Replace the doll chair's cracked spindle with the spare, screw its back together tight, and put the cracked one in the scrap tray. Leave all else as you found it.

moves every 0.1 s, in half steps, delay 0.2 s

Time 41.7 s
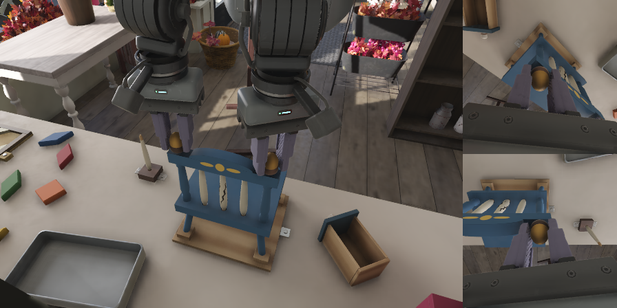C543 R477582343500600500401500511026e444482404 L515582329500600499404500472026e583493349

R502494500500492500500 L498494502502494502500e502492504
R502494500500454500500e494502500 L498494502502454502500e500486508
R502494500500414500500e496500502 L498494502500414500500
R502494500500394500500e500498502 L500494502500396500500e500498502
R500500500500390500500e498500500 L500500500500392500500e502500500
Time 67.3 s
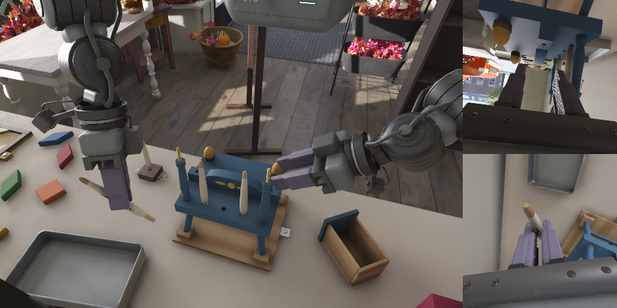C543 R452599322505594465493535593012e414520410 L521600342423557528466500406040e638526355

R447550491505528478500
R452550493505528476500
R456552492505528476500
R458550494505528476500
R464548492507528474500
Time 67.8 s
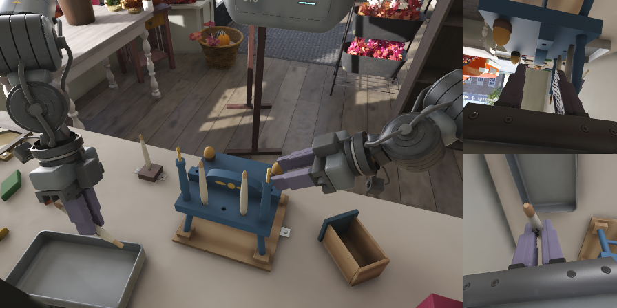C543 R437612320517593467527528592012e410531413 L521600342423557528466500406040e638526355

R468548492507526474500
R472548494507526474500
R474548495507526474500
R478548495507524476500
R484548495505520480500
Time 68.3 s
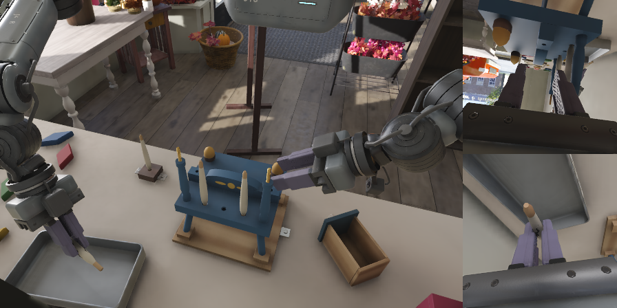C543 R428626318531589467554512583012e412542412 L521600342423557528466500406040e638526355

R490554495503514488500 L500500500
R496556496502506494500
R498546500502502498500
R498534500
R500520500
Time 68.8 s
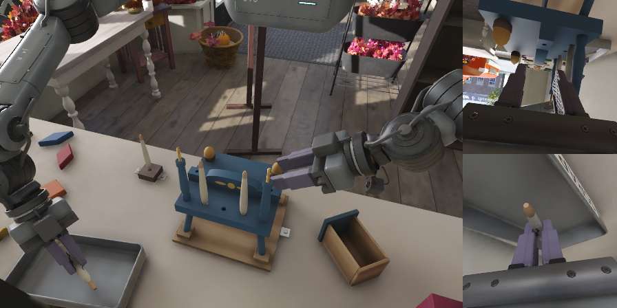C543 R425640317539586466566500575012e419551408 L521600342423557528466500406040e638526355

R500512500
R500506500500500500500
hold
hold
hold
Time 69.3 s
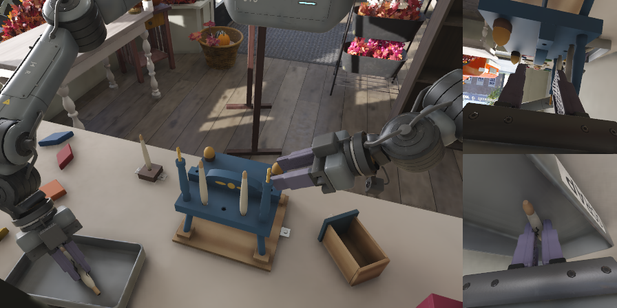C543 R425644317539585466566500575012e421553407 L521600342423557528466500406040e638526355

hold
R500500500500500500516
hold
hold
hold
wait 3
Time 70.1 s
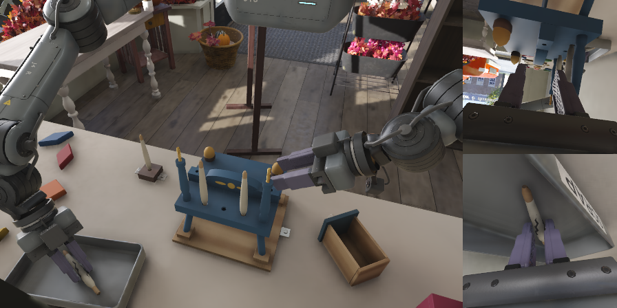C543 R425644317539586466566500575028e421553406 L521600342423557528466500406040e638526355

hold
R500484500
R500466500500500500522
R498444504498496504500
R501430510494488506500
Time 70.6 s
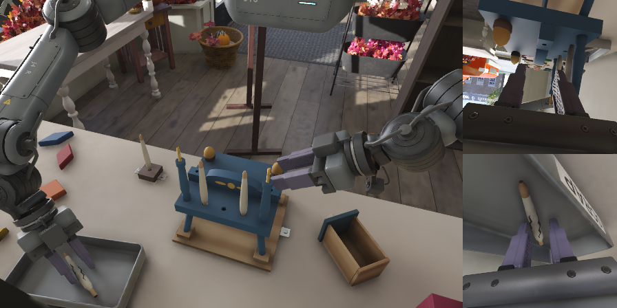C543 R425642317539585466566500575028e419551408 L521600342423557528466500406040e638526355

R501430516491480511500e454450535
R501440522489474515500e460454538
R501452528487470517500e464464540
R502460532485468517500
R500468534485468519500
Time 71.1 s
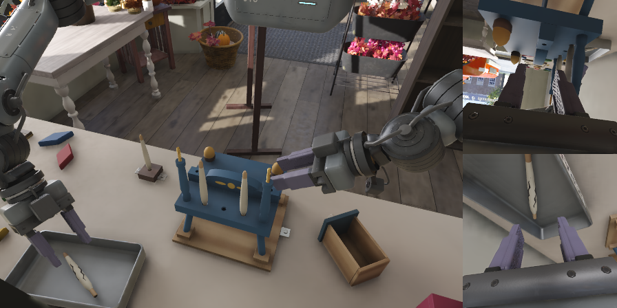C543 R425625321536587465552512584050e407540418 L521599342423557528466500406040e638526355

R496474536485470519500
R496480536485470517500
R496484538483470517500
R496486540483470517500
R494490542483472517500
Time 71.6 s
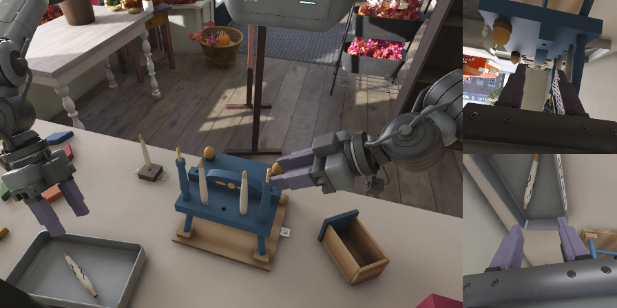C543 R424617330531587462522532592050e399534430 L521600342423557528466500406040e637526355

R494494540483472517500
R496496542483470517500
R496496542483470517500
R494500542483472519500
R496502542483472519500
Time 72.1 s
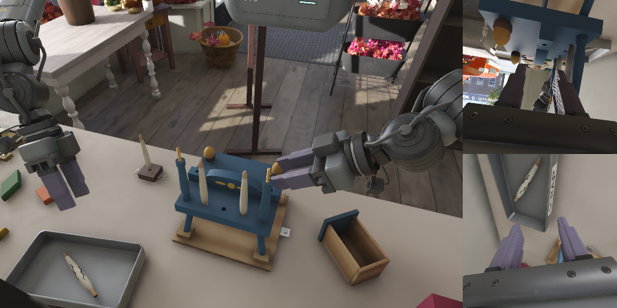C543 R423615342528585456489548587050e393533445 L521600342423557528466500406040e637526355

R496504544483470517500
R496506544483470517500
R498506542483472517500
R498508542483472517500
R498508542483470519500
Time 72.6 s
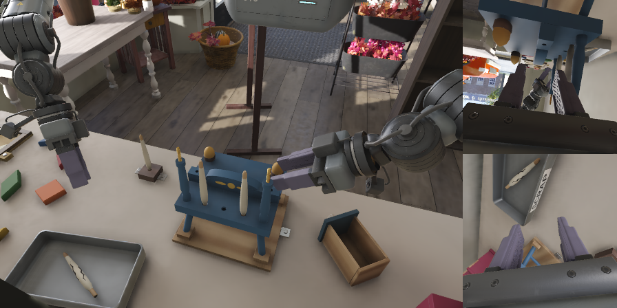C543 R422616354527582450458557571050e391533460 L521600342423557528466500406040e637526355

R500510542483470519500
R500510542483472517500
R502510542483472517500
R502512540481470517500
R504512538481470517500
